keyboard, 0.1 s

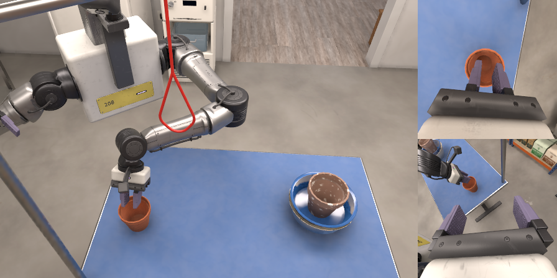R -522 586 554, 70 57 -43, -56 6 -83, 94. L -224 797 527, -8 89 -45, -99 0 17, 24. Base. Camera 924, 0 72 70, 100 0 0

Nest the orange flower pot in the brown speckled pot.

L> f2
